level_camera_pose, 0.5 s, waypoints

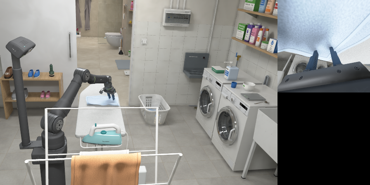R -188 1030 2225, 19 94 28, -82 0 57, 40. Camera 1928, 3 39 92, 100 -7 0
R453758806519594528418500557040

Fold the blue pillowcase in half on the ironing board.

R455758809519594528418500557040
